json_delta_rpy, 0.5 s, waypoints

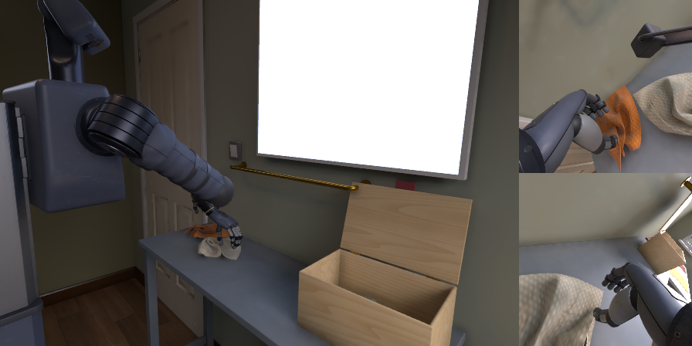R 554 -30 56, 1 -3 -100, 39 -92 3, 45, tips 15 17 124, 21 77 126, 4 77 125, -13 78 122, -27 79 109. L 626 207 129, 0 0 -100, -96 28 0, 45, tips 15 -17 124, 21 -77 125, 4 -77 125, -12 -78 121, -28 -79 109. Camera -224 -815 506, 77 62 -15, 63 -77 1

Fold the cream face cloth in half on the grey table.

{"right": {"position": {"x": 2.7, "y": 1.9, "z": -38.8}, "rotation": {"roll": 0.0, "pitch": 0.0, "yaw": -1.0}, "grip": 0.48, "thumb": {"thumb_x": -0.1, "thumb_y": -0.3, "thumb_z": 0.0}, "index": {"index_x": 0.0, "index_y": 0.6, "index_z": 0.0}, "middle": {"middle_x": 0.0, "middle_y": 0.8, "middle_z": 0.0}, "ring": {"ring_x": 0.0, "ring_y": 0.6, "ring_z": -0.1}, "little": {"little_x": 0.1, "little_y": -0.1, "little_z": 0.0}}, "left": {"position": {"x": 1.4, "y": -0.5, "z": -1.2}, "thumb": {"thumb_x": -0.1, "thumb_y": -0.3, "thumb_z": 0.0}, "index": {"index_x": 0.1, "index_y": -0.6, "index_z": 0.0}, "middle": {"middle_x": 0.0, "middle_y": -0.8, "middle_z": 0.0}, "ring": {"ring_x": 0.0, "ring_y": 0.2, "ring_z": 0.0}, "little": {"little_x": 0.1, "little_y": -0.7, "little_z": 0.0}}}
